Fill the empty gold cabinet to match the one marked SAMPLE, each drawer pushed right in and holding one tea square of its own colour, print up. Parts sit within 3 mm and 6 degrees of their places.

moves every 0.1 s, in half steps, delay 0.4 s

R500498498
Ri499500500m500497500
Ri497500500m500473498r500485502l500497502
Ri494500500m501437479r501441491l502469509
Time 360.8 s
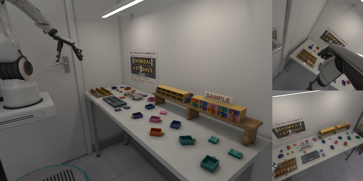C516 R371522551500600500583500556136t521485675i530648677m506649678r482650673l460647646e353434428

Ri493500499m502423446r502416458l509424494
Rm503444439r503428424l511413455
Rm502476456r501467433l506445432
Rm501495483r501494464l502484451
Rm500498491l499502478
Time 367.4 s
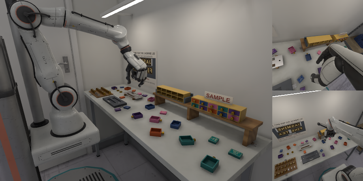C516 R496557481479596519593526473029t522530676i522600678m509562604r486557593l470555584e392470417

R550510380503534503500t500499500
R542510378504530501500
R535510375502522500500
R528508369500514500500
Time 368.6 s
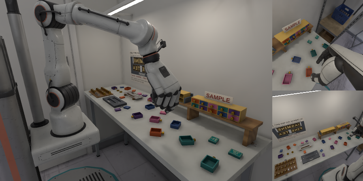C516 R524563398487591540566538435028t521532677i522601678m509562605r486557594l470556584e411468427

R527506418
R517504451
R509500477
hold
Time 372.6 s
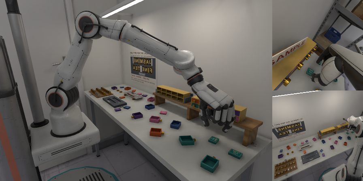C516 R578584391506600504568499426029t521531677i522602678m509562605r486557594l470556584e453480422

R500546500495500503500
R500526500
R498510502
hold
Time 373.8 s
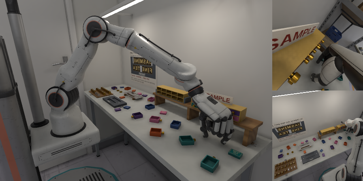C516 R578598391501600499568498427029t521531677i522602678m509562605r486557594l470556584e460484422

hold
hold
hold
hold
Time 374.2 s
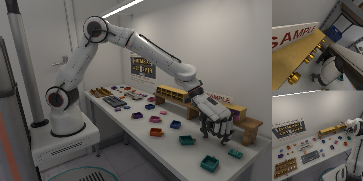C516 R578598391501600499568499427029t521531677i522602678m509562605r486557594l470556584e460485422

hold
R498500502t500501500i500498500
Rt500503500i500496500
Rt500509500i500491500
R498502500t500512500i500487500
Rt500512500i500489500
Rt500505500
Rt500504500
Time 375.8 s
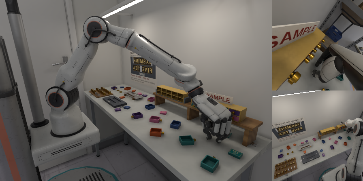C516 R578598391501600499568499427005t522547676i522584678m509562604r486557593l469555584e460485422

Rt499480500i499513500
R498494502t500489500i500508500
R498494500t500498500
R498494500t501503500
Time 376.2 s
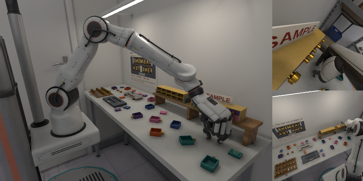C516 R578598391501600499568499427013t521543676i521591678m509562606r486557594l470556584e460484422

R498490500
R498484500
R498474500
R498468500
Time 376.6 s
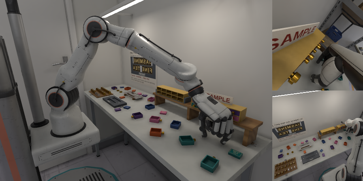C516 R578598391500600499568499427032t521528677i522602678m509562606r486557594l470556584e460484422

R498470502
R498480502
hold
R500496500
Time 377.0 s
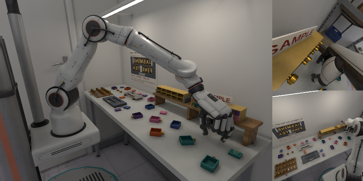C516 R577594391500600499568499427030t521531677i522602678m509562606r486557594l470556584e459484422

hold
hold
R491498496
R484496488
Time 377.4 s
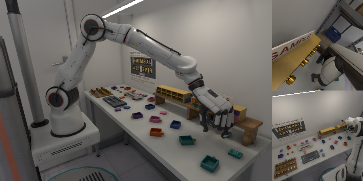C516 R577591391500600499568499427030t521531677i522602678m509562606r486557594l470556584e457483422

R472492477
R461492471
R458492468
R460490468
R468492476
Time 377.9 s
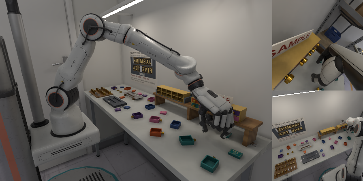C516 R576590390500600499568499427030t521531677i522602678m509562606r486557594l470556584e457482422

R479496485
hold
hold
hold
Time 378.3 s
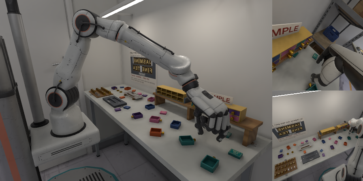C516 R568589383501600499568499427030t521531677i522602678m509562606r486557594l470556584e450478420

R498498502
Rt500502500i500498500
R502500500501500496500t500504499i500495499m500500499r500500499
R508504500504500493500t500502500i500499500
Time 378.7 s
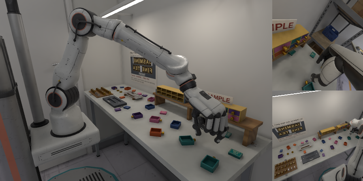C516 R565589381500600499568499427030t521531677i522602678m509562606r486557594l470556584e448477420

R515510499507500489500
R524514501510500484500m500500501
R530518505515500477500
R534518506520500474500
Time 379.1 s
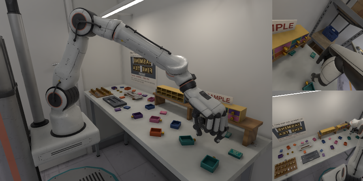C516 R566589381502600500568498427026t522533676i522599678m509562605r486557594l470556584e448477420

R531516509523500472500
R530512511523502470500
R526508512525502469500
R524506514527500471500
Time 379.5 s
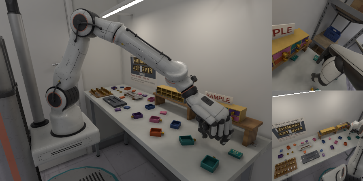C516 R573593382515598509568497426027t521533677i522601678m509561606r486557593l470556584e450478418

R518500510524500475500
R512496511523500479500
R508494510520500482500
R504496511520498484500
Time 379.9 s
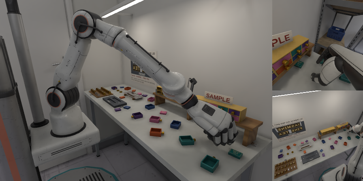C516 R581595386535590526566496425027t521533677i522601678m509561606r486557593l470556584e452480415

R502494509518498486500
R501494506513500489500
R501494506508500494500
R499498504505500497500
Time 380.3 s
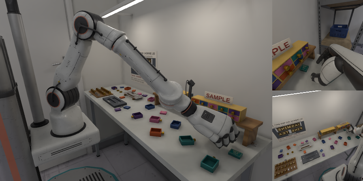C516 R584595389548578540566498425027t521533677i522601678m509561606r486557593l470556584e454482412

hold
R498498500
hold
hold
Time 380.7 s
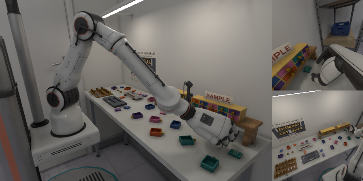C516 R585593391552571547566500425027t521533677i522601678m509561606r486557593l470556584e454482411

R505502505
R511506513
R520512521
R527514527
R529514527
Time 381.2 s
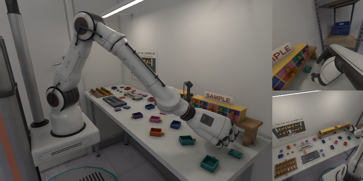C516 R585594391553571547566500425027t521533677i522601678m509561606r486557593l470556584e454482410

R523512524t500502500i500497500
R513510515t500504499i500496499m500500499
R505506507t500502500i500498500m500501500
R502502502
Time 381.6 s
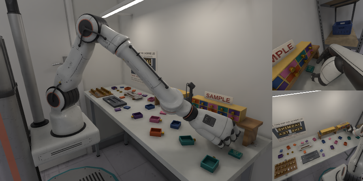C516 R590596395552571547566501425027t521533677i522601678m509561606r486557593l470556584e458485411

Rt499501500i500498500
Rt499505499i500494499m500500496r500501496l500500497
Rr500500496l501500496
Rt499505499i500495499m500500495r500500496
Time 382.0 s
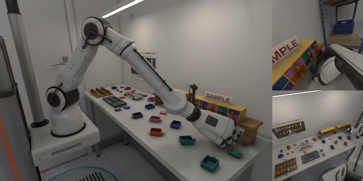C516 R593599398553571547566501425023t522535676i522598678m509562605r486557593l470556584e462487412

Rt499503500m500500495r500500496l501501496
Rt499503500i500498500r500500496
Ri500498500m500500496r500501496l500501497
Rt499503500i500498500m500500496r500501496l500501497
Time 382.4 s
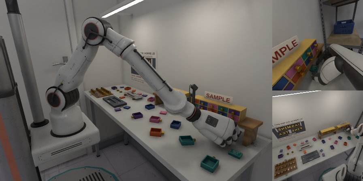C516 R594599398553571547566501425018t523538676i522594677m509562602r486558590l470556582e462487412

Ri500497500m500500496l500501497
Rt499504499m500500496r499501497
R495500497i500496499m500501497r499502498l500501498
R487500493t499505499
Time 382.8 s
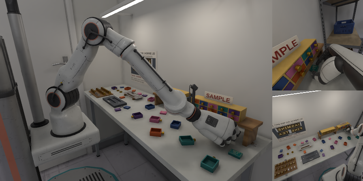C516 R594599398553571547566501425014t523541676i522591677m509562597r486557586l470557578e462487412

R478500487
R471498483
R465498482
R464498479
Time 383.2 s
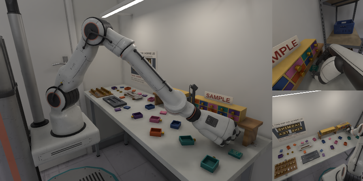C516 R593599398553571547566500425013t523542676i522590678m509563592r486559582l469558575e462487412

R464498479500498500500
R466500480
R466498480t499503500l501500500
R469498483i500496499
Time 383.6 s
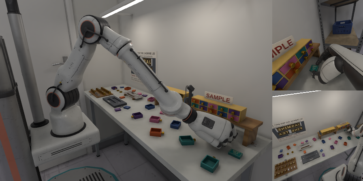C516 R588599394553571547566500425013t523542676i522590677m509563591r486560582l469559574e459485411

R476500486
R485500493t500503499i500497499m500500501
R493498496t499501500i500499500m500500501
Rt499499500i500501500m500500499l499500500
